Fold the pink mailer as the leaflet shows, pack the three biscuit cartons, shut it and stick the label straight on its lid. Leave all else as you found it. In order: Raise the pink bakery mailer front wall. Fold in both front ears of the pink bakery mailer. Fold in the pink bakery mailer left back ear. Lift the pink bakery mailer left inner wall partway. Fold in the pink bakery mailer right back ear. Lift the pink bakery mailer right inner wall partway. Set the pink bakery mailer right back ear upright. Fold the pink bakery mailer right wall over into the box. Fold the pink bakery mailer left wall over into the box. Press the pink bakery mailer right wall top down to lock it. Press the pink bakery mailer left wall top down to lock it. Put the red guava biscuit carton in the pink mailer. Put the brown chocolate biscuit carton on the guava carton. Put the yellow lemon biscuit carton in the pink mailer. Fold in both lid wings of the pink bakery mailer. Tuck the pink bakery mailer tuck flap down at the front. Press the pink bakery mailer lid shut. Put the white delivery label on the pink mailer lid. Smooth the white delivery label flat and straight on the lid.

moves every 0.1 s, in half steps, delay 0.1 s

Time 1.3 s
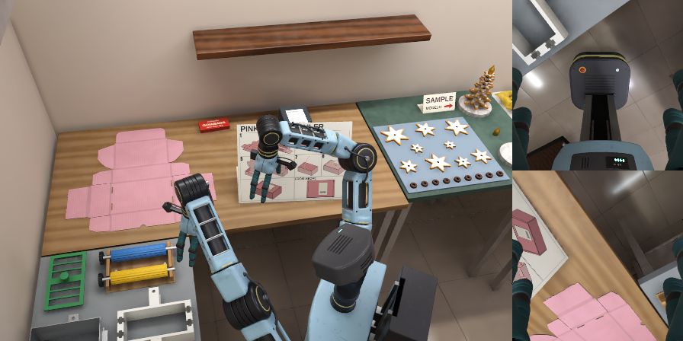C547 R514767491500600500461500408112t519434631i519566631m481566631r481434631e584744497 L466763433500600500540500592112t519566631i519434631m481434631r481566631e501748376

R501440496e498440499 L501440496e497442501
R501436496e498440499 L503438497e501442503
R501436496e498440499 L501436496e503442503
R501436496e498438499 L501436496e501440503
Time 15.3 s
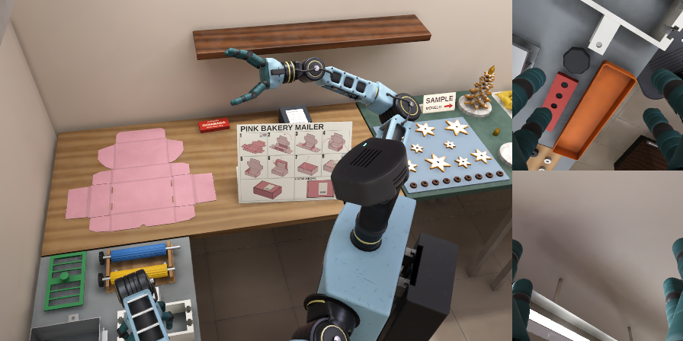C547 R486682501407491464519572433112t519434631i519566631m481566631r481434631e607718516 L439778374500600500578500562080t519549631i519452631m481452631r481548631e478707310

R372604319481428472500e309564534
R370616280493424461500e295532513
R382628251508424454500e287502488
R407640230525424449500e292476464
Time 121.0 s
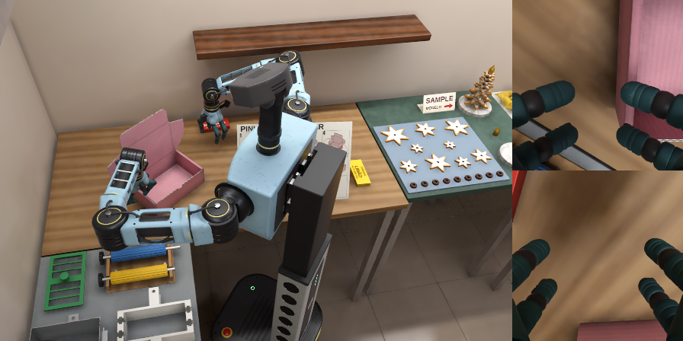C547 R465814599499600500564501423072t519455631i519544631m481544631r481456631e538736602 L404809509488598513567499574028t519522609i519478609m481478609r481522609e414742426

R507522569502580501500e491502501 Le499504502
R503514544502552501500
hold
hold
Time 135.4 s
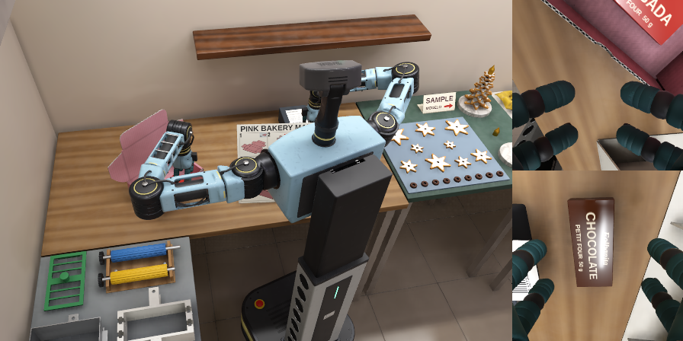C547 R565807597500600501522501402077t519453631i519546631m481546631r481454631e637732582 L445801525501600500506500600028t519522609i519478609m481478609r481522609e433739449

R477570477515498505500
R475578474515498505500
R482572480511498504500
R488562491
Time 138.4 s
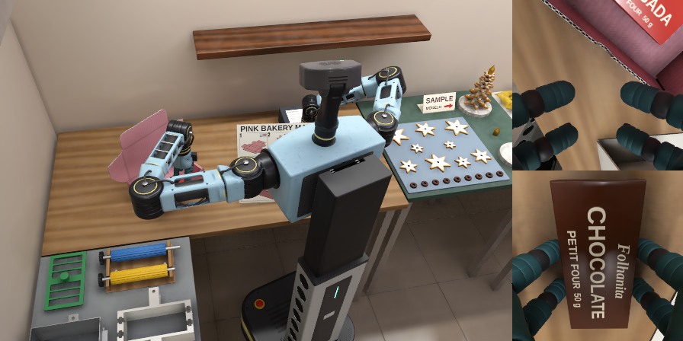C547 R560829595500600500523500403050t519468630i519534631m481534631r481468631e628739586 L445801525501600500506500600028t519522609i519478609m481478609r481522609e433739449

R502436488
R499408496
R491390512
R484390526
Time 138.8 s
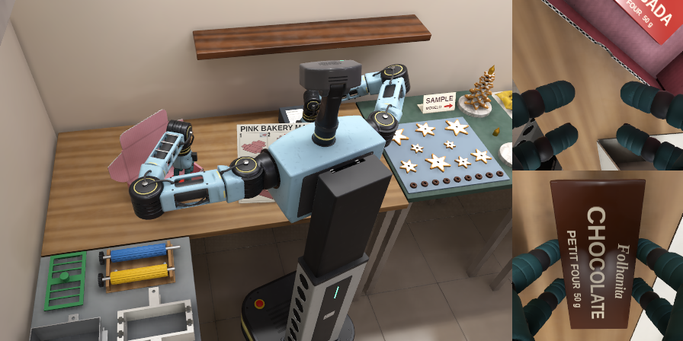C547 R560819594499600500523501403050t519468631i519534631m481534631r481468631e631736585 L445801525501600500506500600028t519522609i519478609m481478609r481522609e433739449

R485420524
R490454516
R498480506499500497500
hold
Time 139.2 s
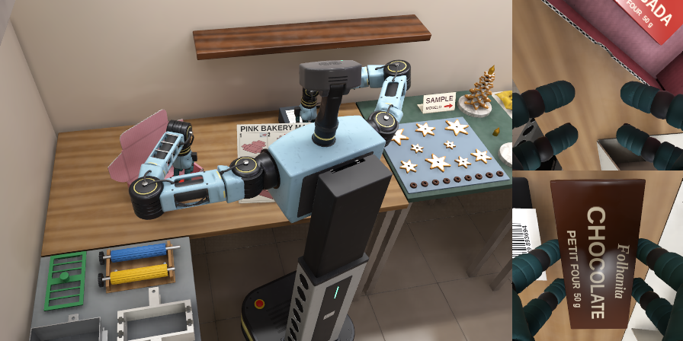C547 R558807598500600500523500403050t519468631i519534631m481534631r481468631e631732585 L445801525501600500506500600028t519522609i519478609m481478609r481522609e433739450

hold
hold
R501500498 B501501503
B502504512
B505507526
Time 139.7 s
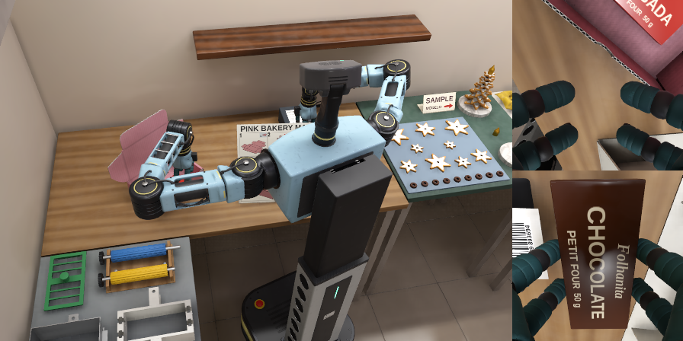C547 R558807598500600500523500403050t519468631i519534631m481534631r481468631e630731585 L445801525501600500506500600028t519522609i519478609m481478609r481522609e433739449

B507511540
B509515552
B511519561
B513521568
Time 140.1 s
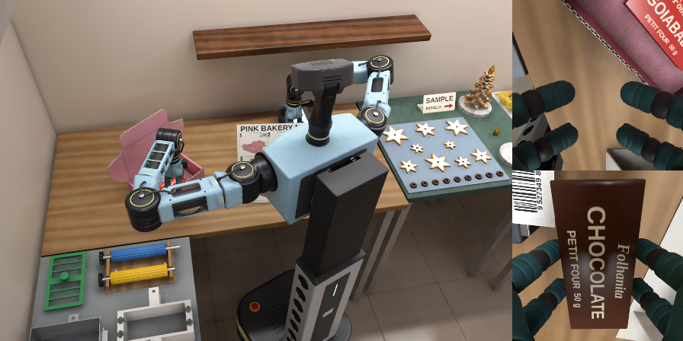C547 R540807598500600500534500406050t519468631i519534631m481534631r481468631e613731592 L436801513500600500495500600028t519522609i519478609m481478609r481522609e432739436

B513522573
B513523576
B513523576
B512522573
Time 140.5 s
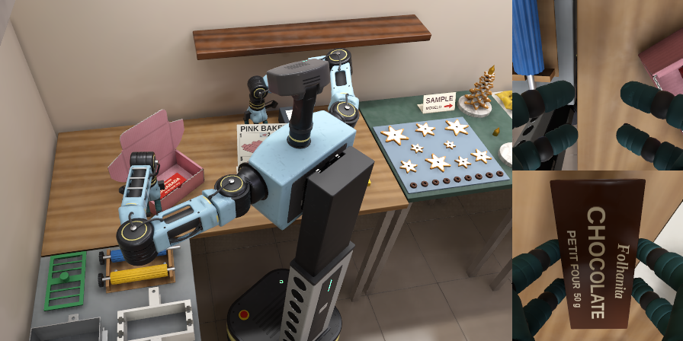C547 R500807589501600500555500417050t519468631i519534631m481534631r481468631e567731602 L419801482501600500471500596028t519522609i519478609m481478609r481522609e434739403

B511520567
B510517558
B509514548
B507511536
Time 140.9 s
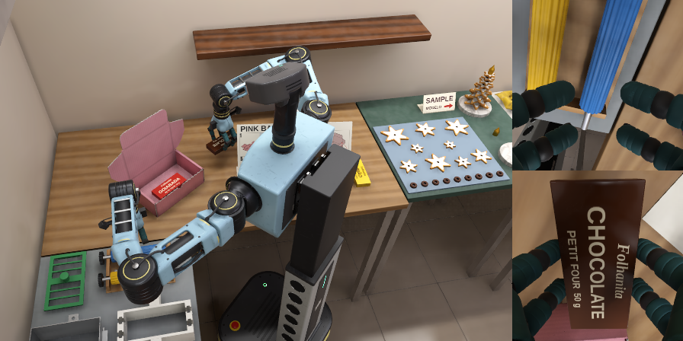C547 R473807577501600500569500427050t519468631i519534631m481534631r481468631e543731602 L412801458501600500455500589028t519522609i519478609m481478609r481522609e440739386

B504507522
hold
R506498502499500502500
hold
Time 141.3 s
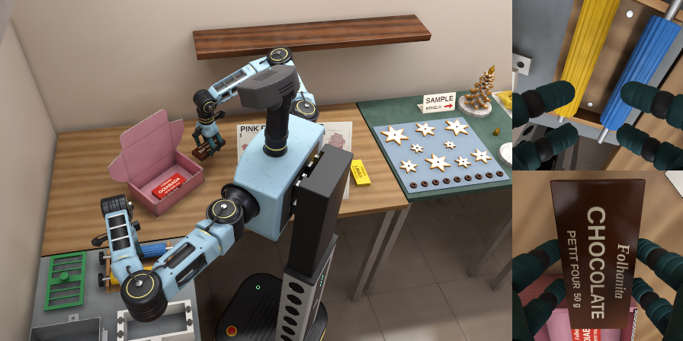C547 R463807571501600500574500433050t519468631i519534631m481534631r481468631e530731601 L410801447501600500449500586028t519522609i519478609m481478609r481522609e443739378

hold
hold
hold
hold
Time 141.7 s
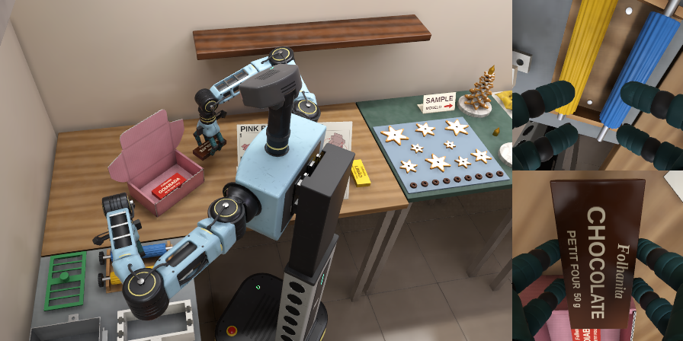C547 R463807571500600500574500432050t519468631i519534631m481534631r481468631e531731601 L411801448501600500449500586028t519522609i519478609m481478609r481522609e443739378

hold
R498498495
R468498471
R431498443
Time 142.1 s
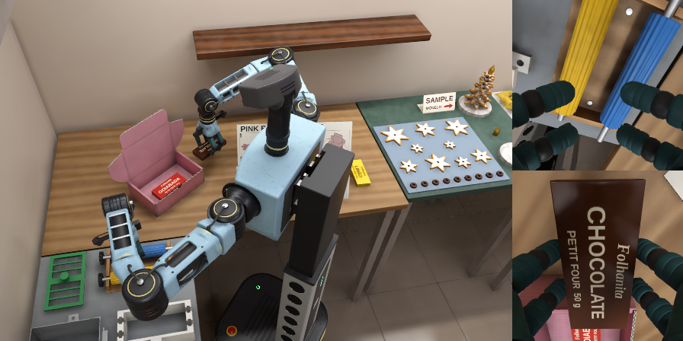C547 R463807571500600500574500432050t519468631i519534631m481534631r481468631e530731601 L411801448501600500449500586028t519522609i519478609m481478609r481522609e443739378

R404498420500498500500
R391498409
R388496404
R390498404501498503500
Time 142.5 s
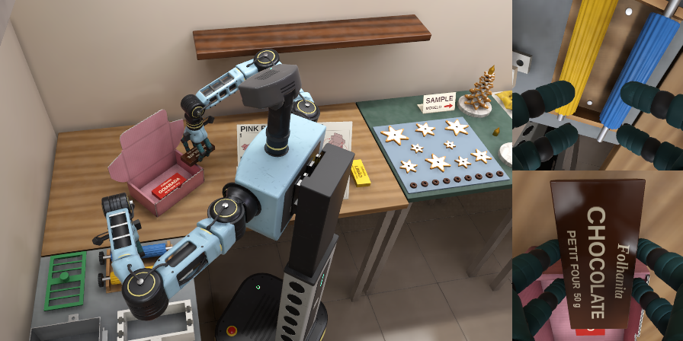C547 R450807561501600500574499433050t519468631i519534631m481534631r481468631e515732596 L411801448501600500449500586028t519522609i519478609m481478609r481522609e443739378

R397510409e388514416
R407528417499498504500e404522418
R427558433
R448582449
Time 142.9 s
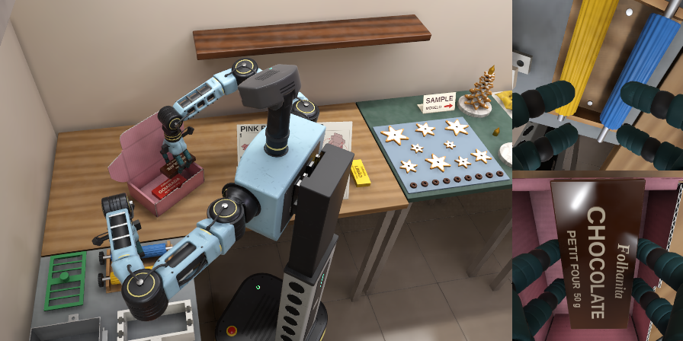C547 R431809545501600500575499434050t519468631i519534631m481534631r481468631e494735580 L411801447501600500449500586028t519522609i519478609m481478609r481522609e443738378

R471588468
R487578484
R496552494
hold
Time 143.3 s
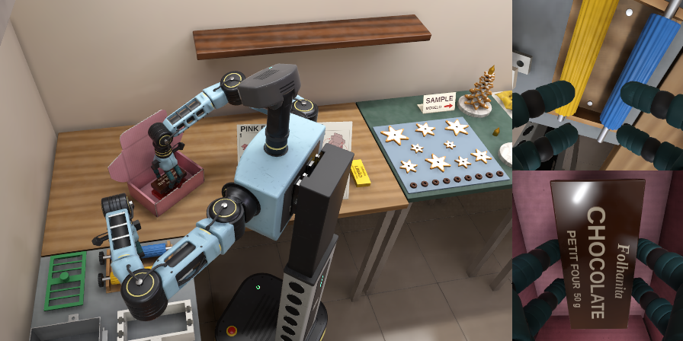C547 R426821539501600499575499434050t519468631i519534631m481534631r481468631e489741575 L411801448501600500449500586028t519522609i519478609m481478609r481522609e443738378

hold
hold
R504500499
hold
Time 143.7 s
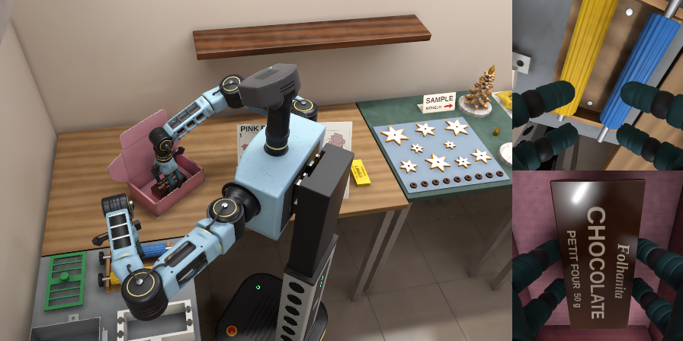C547 R426824539500600500575500434050t519468631i519534631m481534631r481468631e489743574 L411801447501600500449500586028t519522609i519478609m481478609r481522609e443738378

Rt500506499i500489498m500490498r500510498
Rt500499500i500499500m500499500r500499500
Rt500498500i500502500m500502500r500498500
Rt500496500i500504500m500504500r500496500
Rt500490500i500510500m500510500r500490500
Rt500487500i500512500m500512500r500487500
Rt500491500i500508500m500508500r500491500
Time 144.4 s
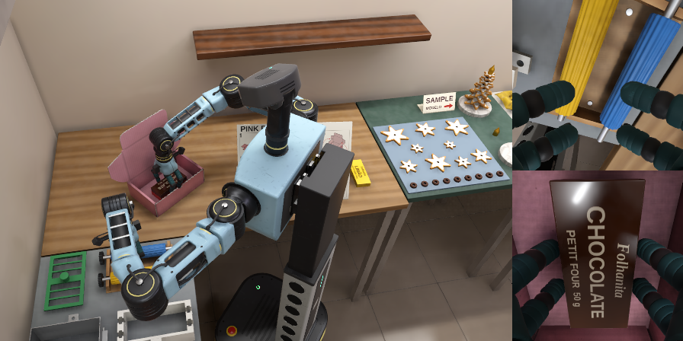C547 R426824539500600500575500434059t519463631i519538631m481538631r481463631e489743574 L411801447501600500449500586028t519522609i519478609m481478609r481522609e443738378

Rt500497500m500503500
hold
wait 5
R502496501
R502490501
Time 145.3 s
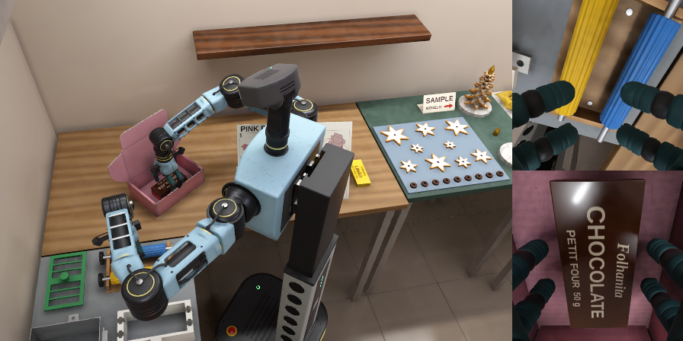C547 R426824539500600500575500434075t519455631i519546631m481546631r481455631e489743574 L411801447501600500449500586028t519522609i519478609m481478609r481522609e443738378

R504464501
R507422505
R520400516
R544408537
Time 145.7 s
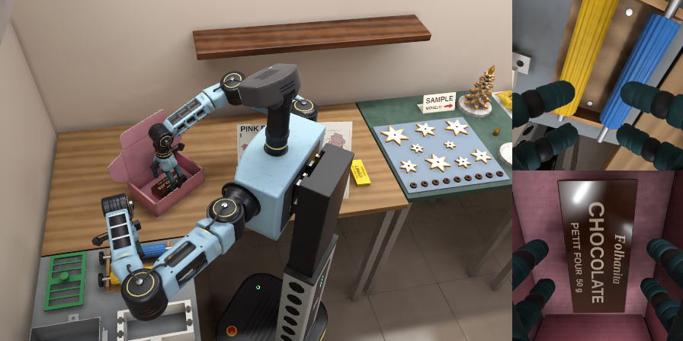C547 R426815540499600500575500434075t519455631i519546631m481545631r481455631e491738577 L411801447501600500449500586028t519522609i519478609m481478609r481522609e443738378

R572434560
R595462584
R610482596
R618492603
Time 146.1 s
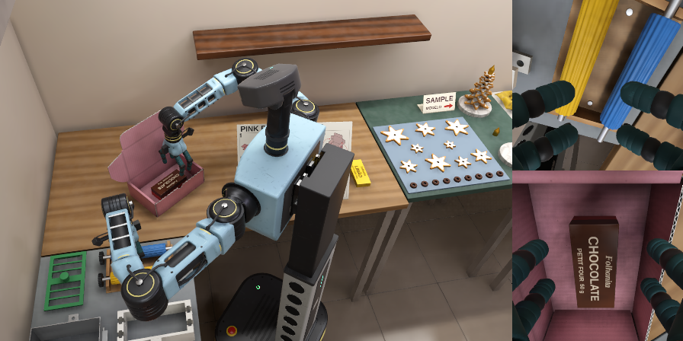C547 R439807551499600500575501434075t519455631i519546631m481545631r481455631e503733589 L411801448501600500449500586028t519522609i519478609m481478609r481522609e443738378

R617496605501498498500e623486566
R611496609501496498500
R600498617501492496500
R584500626499486496500
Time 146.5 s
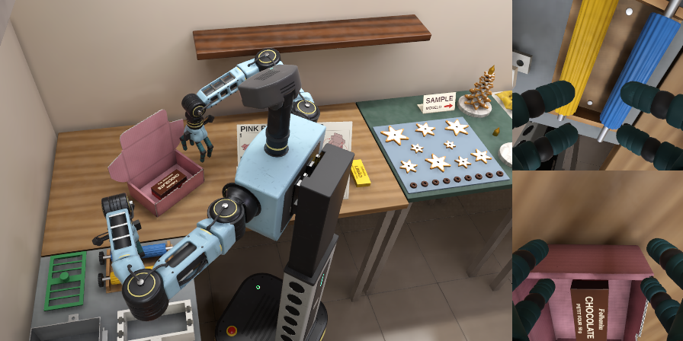C547 R456806568498600500576501435075t519455631i519546631m481545631r481455631e524731599 L411801448501600500449500586028t519522609i519478609m481478609r481522609e443739378

R565504637499478496500
R551506646501472498500
R537504626501476498500
R523502583501484498500
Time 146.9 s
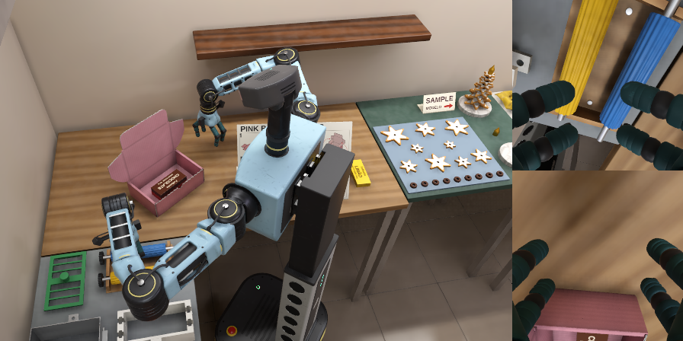C547 R464807588499600499583500444075t519455631i519546631m481545631r481455631e535733602 L411801448501600500449500586028t519522609i519478609m481478609r481522609e443739378

R513500539
hold
hold
hold
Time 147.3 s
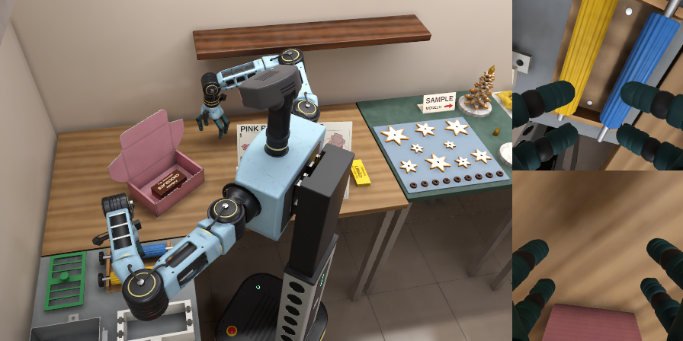C547 R466807595500600499586499448075t519455631i519546631m481545631r481455631e540734603 L411801448501600500449500586028t519522609i519478609m481478609r481522609e443739378

hold
B498499495
B495498485
B491497474
B488496464
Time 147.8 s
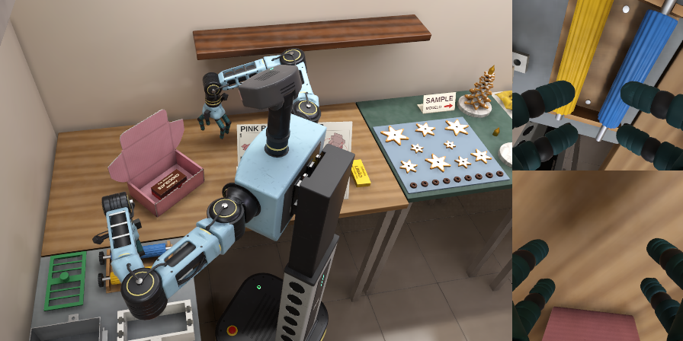C547 R468807596501600500585499447075t519455631i519546631m481545631r481455631e543734602 L411801450501600500451500587028t519522609i519478609m481478609r481522609e442739380

B484495455
B481494446
B478493438
B476493431
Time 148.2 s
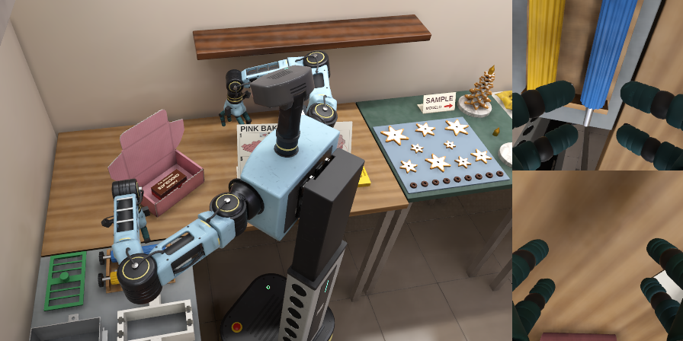C547 R496807603500600500576499435075t519455631i519546631m481545631r481455631e574734596 L417801466501600500464500593028t519522609i519478609m481478609r481522609e436739395

B474493426
B473492422
B472492419
B472492418
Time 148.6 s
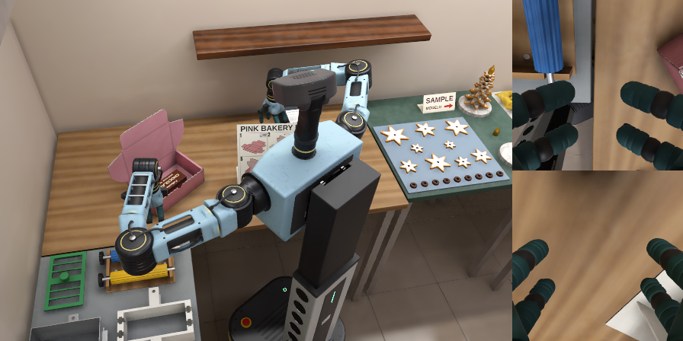C547 R536807604500600499559499419075t519455631i519546631m481545631r481455631e612734580 L429801489501600500486500599028t519522609i519478609m481478609r481522609e432739415

B472492419
B472492421
B473492424
B475492428
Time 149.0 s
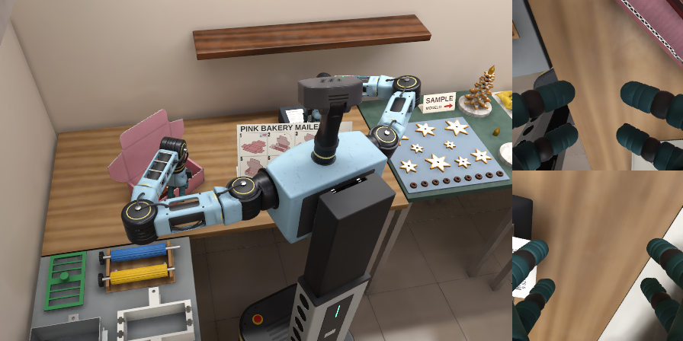C547 R579807596500600499538499408075t519455631i519546631m481545631r481455631e647734555 L447801509501600499510500600028t519522609i519478609m481478609r481522609e433739437

B477493434
B480494442
B483495450
B486495459
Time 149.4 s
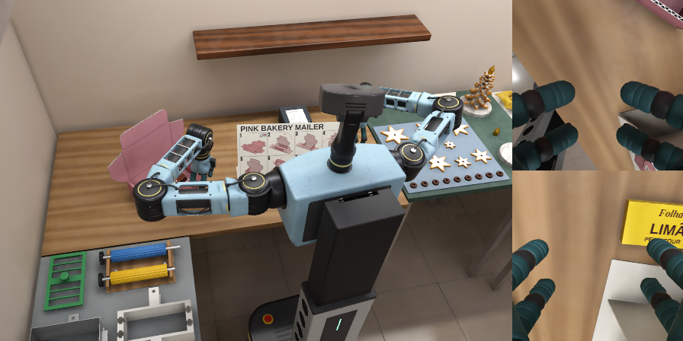C547 R608807584500600499522500403075t519455631i519546631m481545631r481455631e664734536 L464801521500600499526500596028t519522609i519478609m481478609r481522609e436739450

B489496469
B493498480
B497499491
hold
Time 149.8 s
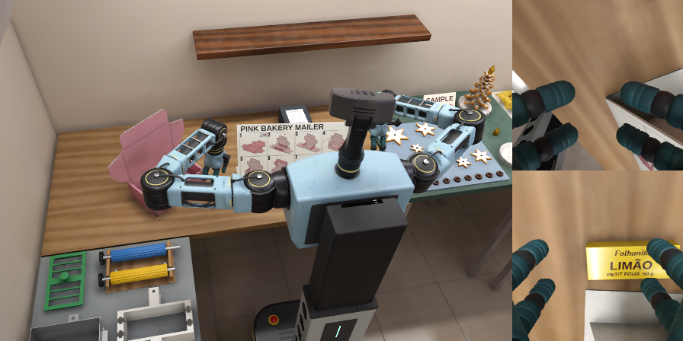C547 R623807575500600500513500401075t519455631i519546631m481545631r481455631e674734522 L473801526500600499536500593028t519522609i519478609m481478609r481522609e439739458

hold
hold
hold
hold
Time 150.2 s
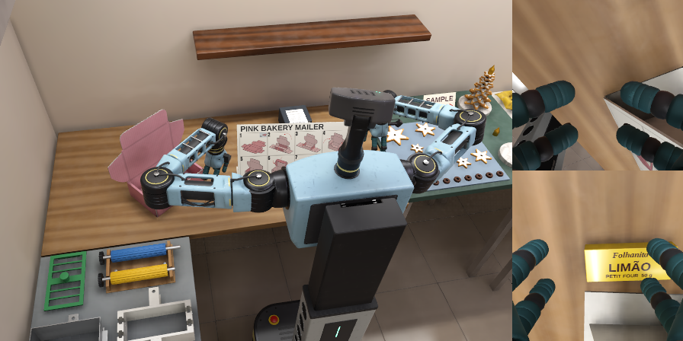C547 R623807575500600499512499401075t519455631i519546631m481545631r481455631e675734521 L473801527501600499536500593028t519522609i519478609m481478609r481522609e439739458

hold
hold
R495508490500462500500t500502500i500498500m500498500r500502500
R491516478500426500500t500504500i500494500m500494500r500506500
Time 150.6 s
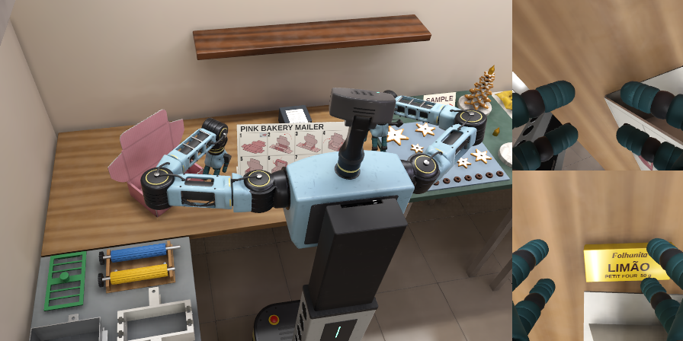C547 R623807575500600499512499401075t519455631i519546631m481545631r481455631e675734521 L473801526500600500536500593028t519522609i519478609m481478609r481522609e439739458

R488524470500394500500t500501500i500499500m500499500r500501500
R486526467500384500500i500499500
R486528467500380500500t500499500i500501500r500499500
R485530467500378500500m500501500r500499500e500506500
